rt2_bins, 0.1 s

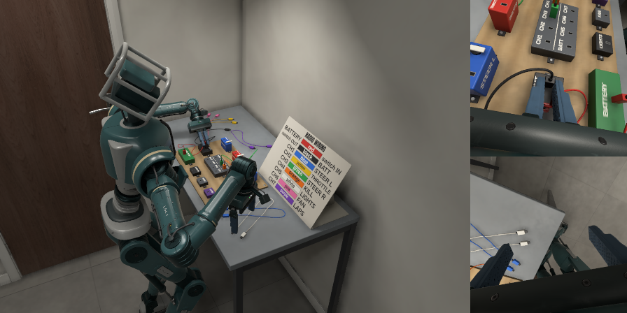R 259 -418 205, 0 1 -100, -81 -58 0, 110. L 396 274 60, 0 -74 -67, -100 0 0, 13. Base. Camera -169 -1259 1109, 35 74 -57, 90 -43 -1

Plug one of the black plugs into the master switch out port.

0 128 128 128 128 128 128 0 128 128 127 128 128 128 255 128 128 128
